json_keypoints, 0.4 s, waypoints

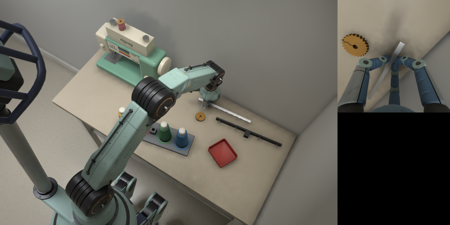R 590 -100 17, 7 0 -100, 100 4 7, 6, tips 0 -17 147, 8 6 144, -3 6 145. Base. Camera -53 -358 1230, 36 28 -89, 56 -83 -3
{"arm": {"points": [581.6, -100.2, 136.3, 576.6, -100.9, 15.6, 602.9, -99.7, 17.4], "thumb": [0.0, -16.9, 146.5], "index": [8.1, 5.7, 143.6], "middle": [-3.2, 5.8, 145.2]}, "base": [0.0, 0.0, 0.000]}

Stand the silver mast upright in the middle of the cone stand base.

{"arm": {"points": [569.5, -73.9, 137.2, 567.6, -74.3, 16.8, 587.5, -73.4, 18.2], "thumb": [0.0, -1.8, 138.7], "index": [-3.8, -2.0, 135.6], "middle": [11.2, -7.0, 133.9]}}
